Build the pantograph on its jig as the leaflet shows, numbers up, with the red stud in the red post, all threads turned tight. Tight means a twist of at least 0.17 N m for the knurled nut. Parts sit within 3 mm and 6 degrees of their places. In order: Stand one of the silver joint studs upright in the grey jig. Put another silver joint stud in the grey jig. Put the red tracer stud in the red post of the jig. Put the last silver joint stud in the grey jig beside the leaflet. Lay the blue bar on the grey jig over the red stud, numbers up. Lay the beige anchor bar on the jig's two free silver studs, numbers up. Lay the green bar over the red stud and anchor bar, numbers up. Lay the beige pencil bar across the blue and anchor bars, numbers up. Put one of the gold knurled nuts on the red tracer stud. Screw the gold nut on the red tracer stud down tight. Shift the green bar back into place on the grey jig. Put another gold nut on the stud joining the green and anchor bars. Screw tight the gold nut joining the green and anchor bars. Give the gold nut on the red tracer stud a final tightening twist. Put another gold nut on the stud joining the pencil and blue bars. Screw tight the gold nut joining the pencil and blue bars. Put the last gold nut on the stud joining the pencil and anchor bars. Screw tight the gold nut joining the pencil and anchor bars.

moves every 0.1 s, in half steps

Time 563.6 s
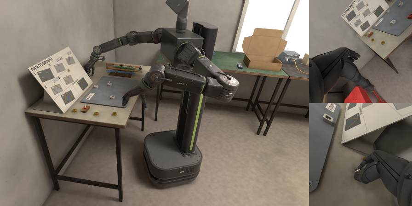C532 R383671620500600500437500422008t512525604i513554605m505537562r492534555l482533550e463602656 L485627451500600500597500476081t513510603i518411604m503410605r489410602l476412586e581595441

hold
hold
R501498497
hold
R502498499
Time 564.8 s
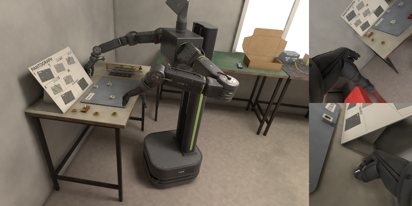C532 R382671619500600500437500422001t513529604i513549606m505537562r492534555l482533550e463603656 L485627451500600500597500476081t513510603i518411604m503410605r489410602l476412586e581595441

Rt500502499i500497499m500500499r500500499l500500499
Rt500501500i500499500m500500501r500500501l501500500
Rt500502499i500497499m500500499r500500499
Rt500502500r500500499l500500499
Rm500500498r500500498
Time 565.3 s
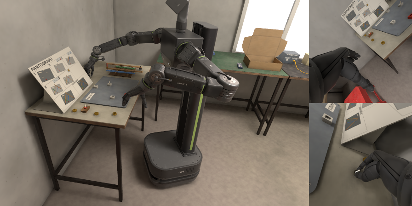C532 R382671619500600500437500422000t513530604i514546605m505537561r492534555l482533549e463603656 L485627451500600500597500476081t513510603i518411604m503410605r489410602l476412586e581595441

Rm500500498r500500498
hold
Rl501501499
Rm500500499
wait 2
R503486501500498500500
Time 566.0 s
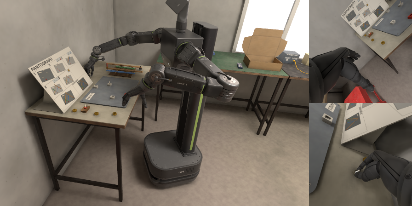C532 R382671619500600500437500422000t513530604i514546605m505537559r492534553l482534547e463603656 L485627451500600500597500476081t513510603i518411604m503410605r489410602l476412586e581595441

R503468501500494500500
R503442501500480500500
R511426499500470500500
R542428493e523462538
R579442482500490500500e548456567
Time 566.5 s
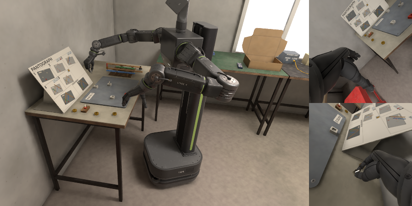C532 R385659618500600501448500415000t513530604i514546605m505537559r492534553l482534547e464598658 L485627451500600500597500476081t513510603i518411604m503410605r489410602l476412586e581595441

R611464469500502500500
R624482451497506499500
R614494422497492499500
R596498395497472499500
R582500378499456498500
